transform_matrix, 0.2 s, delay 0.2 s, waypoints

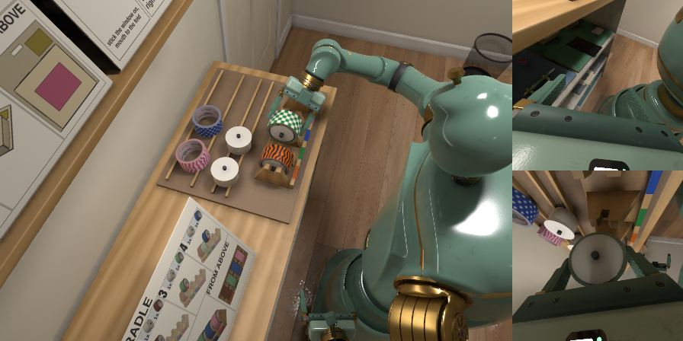R 463 -216 998, 28 64 -72, -92 -3 -39, 93. L 217 160 796, 34 -81 -47, -93 -37 -4, 110. Camera 306 414 1823, 19 -47 -86, -94 -35 -1
right matrix: 0.274 -0.920 0.281 0.463 -0.768 -0.034 0.639 -0.216 -0.578 -0.391 -0.716 0.998; gripper: 0.093
left matrix: 0.140 -0.928 0.345 0.217 -0.453 -0.370 -0.811 0.160 0.881 -0.043 -0.472 0.796; gripper: 0.110

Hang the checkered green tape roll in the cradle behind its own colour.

right matrix: 0.279 -0.918 0.282 0.462 -0.769 -0.038 0.638 -0.212 -0.575 -0.395 -0.717 0.987; gripper: 0.083
left matrix: 0.140 -0.928 0.345 0.218 -0.453 -0.370 -0.811 0.160 0.881 -0.043 -0.472 0.796
